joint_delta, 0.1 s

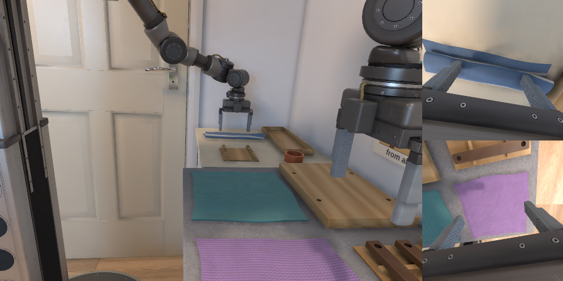R joints 70 47 -92 81 -71 -11 122, 519 -401 180, 0 0 -100, 0 -100 0, 110. L joints 30 19 3 46 -52 -71 -57, 543 410 38, 0 0 -100, 100 -9 0, 108. Torso joints 916. Base. Camera 267 -686 335, 15 94 -30, 99 -15 5

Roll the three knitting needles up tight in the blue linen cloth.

R500500500499501501499500 L483472508551473462545500 B500500500
